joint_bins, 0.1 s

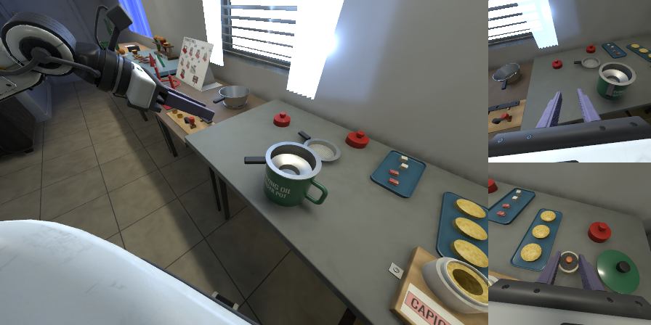R joints -26 52 43 136 -131 84 29, 406 -481 54, 65 -19 -73, -29 -96 0, 44. L joints 78 94 -54 130 -82 55 9, 460 284 217, 69 -41 -60, -51 -86 0, 39. Torso joints 261. Base. Camera 145 33 414, 65 29 -70, 40 -91 0

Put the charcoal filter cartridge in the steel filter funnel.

128 128 128 128 128 128 128 72 128 128 128 128 128 128 128 79 128 128 128 128
